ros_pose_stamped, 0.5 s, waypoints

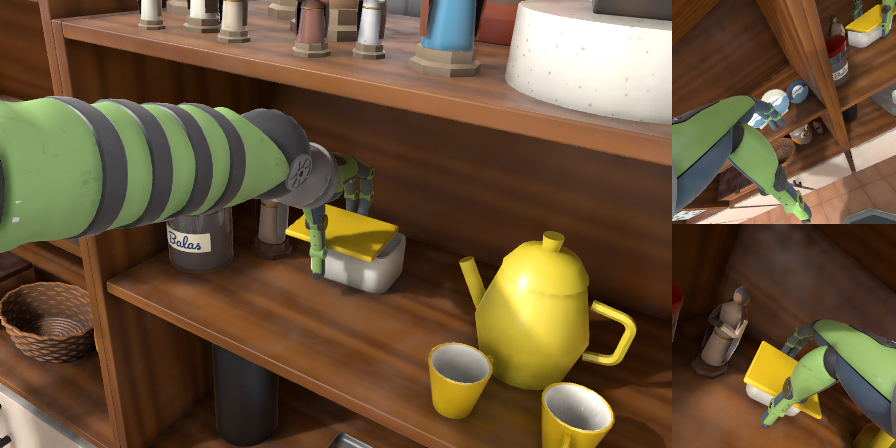R 719 -375 62, 37 2 -93, 93 6 37, 94, tips 15 -11 146, 23 98 144, 6 98 144. L 442 -6 122, 0 0 -100, -100 0 0, 118, tips 15 27 141, 23 -110 144, 6 -110 144. Camera 165 -686 408, 77 44 -46, 52 -85 6
right_pose: {position: {x: 0.7190, y: -0.3747, z: 0.0618}, orientation: {x: 0.672, y: 0.716, z: 0.137, w: 0.128}}
right_gripper: {position: 0.0938}
right_thumb: {thumb_x: 0.0148, thumb_y: -0.0108, thumb_z: 0.1457}
right_index: {index_x: 0.0233, index_y: 0.0976, index_z: 0.1436}
right_middle: {middle_x: 0.0064, middle_y: 0.0983, middle_z: 0.1437}
left_pose: {position: {x: 0.4416, y: -0.0055, z: 0.1225}, orientation: {x: -0.707, y: 0.707, z: 0.001, w: 0.000}}
left_gripper: {position: 0.1181}
left_thumb: {thumb_x: 0.0151, thumb_y: 0.0275, thumb_z: 0.1409}
left_index: {index_x: 0.0232, index_y: -0.1102, index_z: 0.1438}
left_middle: {middle_x: 0.0061, middle_y: -0.1103, middle_z: 0.1437}

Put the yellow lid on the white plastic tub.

right_pose: {position: {x: 0.7442, y: -0.3823, z: 0.0611}, orientation: {x: 0.672, y: 0.715, z: 0.139, w: 0.131}}
right_gripper: {position: 0.0719}
right_thumb: {thumb_x: 0.0150, thumb_y: 0.0014, thumb_z: 0.1461}
right_index: {index_x: 0.0228, index_y: 0.0869, index_z: 0.1437}
right_middle: {middle_x: 0.0064, middle_y: 0.0893, middle_z: 0.1427}
left_pose: {position: {x: 0.4414, y: -0.0055, z: 0.1226}, orientation: {x: -0.707, y: 0.707, z: 0.000, w: 0.000}}
